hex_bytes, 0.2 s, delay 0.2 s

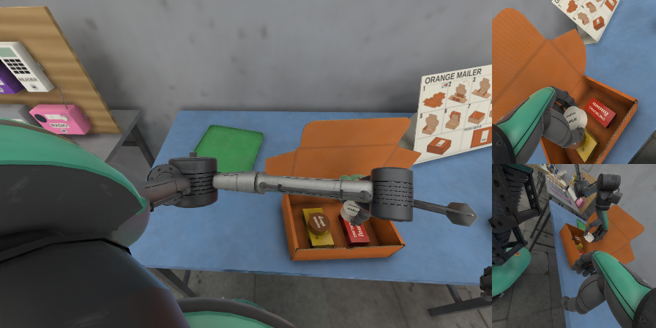R 456 450 55, -17 98 10, -81 -20 55, 57, tips 15 11 124, 21 83 125, 4 83 125, -13 84 122, -27 86 109. L 246 446 244, 0 100 -5, -35 -5 -93, 42, tips 15 -20 124, 21 -76 125, 4 -77 125, -12 -71 122, -27 -74 110. Base. Head 33 46. Camera 582, -2 74 67, 100 3 0

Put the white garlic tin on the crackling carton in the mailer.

8008008008008008006738008008008008008008008008008008008008008008008068039498197F07EFB8F800800800800800800800800800800800800800800800800800800800800
